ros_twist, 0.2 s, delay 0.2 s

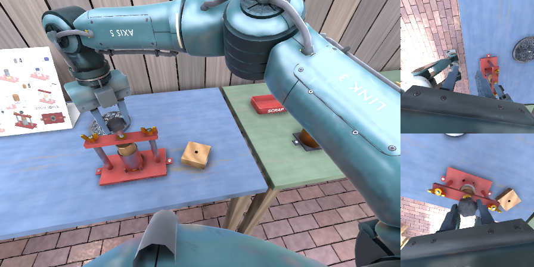R 466 136 1040, -1 0 -100, 51 -86 -1, 43. L 340 306 1156, -1 -1 -100, 94 -34 -1, 40. Base. Camera 109 -15 1328, 70 -13 -71, -18 -98 0

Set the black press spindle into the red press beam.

right_twist: {linear: {x: 0.000, y: 0.004, z: -0.001}, angular: {x: -0.01, y: -0.02, z: -1.94}}
right_gripper: {position: 0.033}
left_twist: {linear: {x: 0.000, y: 0.000, z: 0.000}, angular: {x: 0.00, y: 0.00, z: 0.00}}
left_gripper: {position: 0.040}
cmd_vel: {linear: {x: 0.000, y: 0.000}, angular: {z: 0.00}}
